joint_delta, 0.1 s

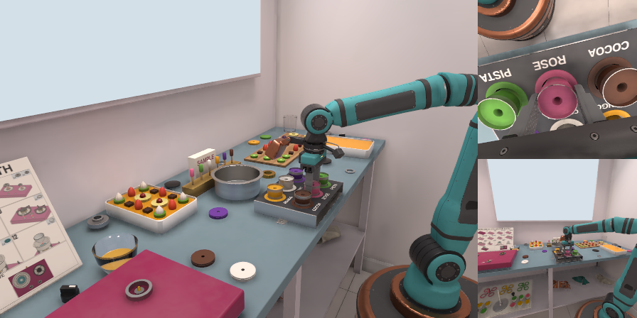R joints -47 -13 116 0 77 32, 372 330 70, 0 0 -100, -26 97 0, 52. Base. Camera -202 1181 524, 69 -64 -33, -68 -73 -2

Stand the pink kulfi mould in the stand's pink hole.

R500501501500499500513 B500500500
